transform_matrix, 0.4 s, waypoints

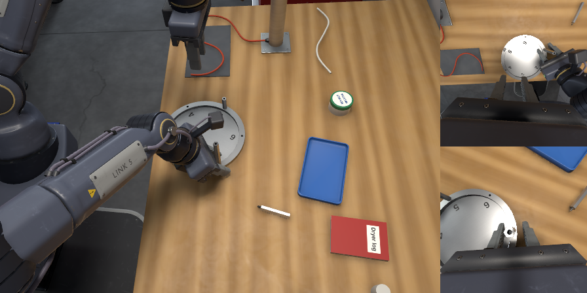R 536 136 869, 43 26 -87, 52 -85 0, 36. L 492 260 1064, -1 0 -100, -6 -100 0, 30. Camera 625 -235 1547, -12 52 -85, 99 11 -7
right matrix: 0.739 0.521 0.427 0.536 0.452 -0.853 0.260 0.136 0.500 0.001 -0.866 0.869; gripper: 0.036
left matrix: 0.998 -0.057 -0.009 0.492 -0.057 -0.998 0.002 0.260 -0.009 -0.001 -1.000 1.064; gripper: 0.030

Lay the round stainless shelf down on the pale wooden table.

right matrix: 0.739 0.522 0.427 0.522 0.452 -0.853 0.260 0.127 0.500 0.001 -0.866 0.948
left matrix: 0.998 -0.056 -0.009 0.493 -0.056 -0.998 0.002 0.260 -0.009 -0.001 -1.000 1.064
